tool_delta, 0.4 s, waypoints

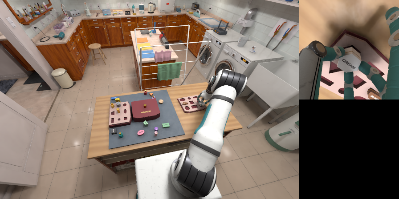R 474 788 641, 0 100 2, -100 0 -4, 35, tips 0 -25 146, 90 -29 145, 14 20 146, -16 21 146, -94 -30 144. Base. Camera 840, 0 76 65, 100 0 0

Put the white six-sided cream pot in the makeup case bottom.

R501502501500500500485t500515493i500500500m492489494r508487493l500500500 B500500500
